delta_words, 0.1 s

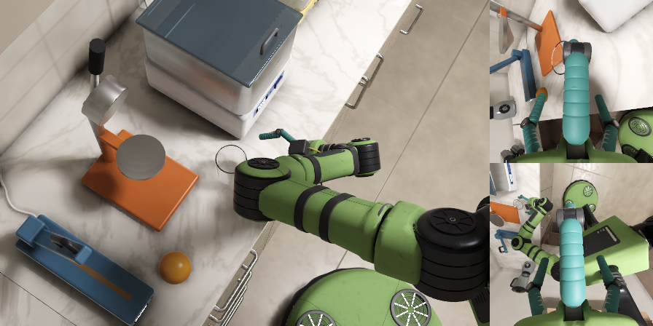R 445 523 428, 0 100 0, 98 0 22, 102. L 111 1090 476, -80 58 17, 46 41 79, 102. Camera 1184, 6 91 40, 100 -7 0

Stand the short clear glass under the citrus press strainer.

R right 0 L left 26 down 20 away 6
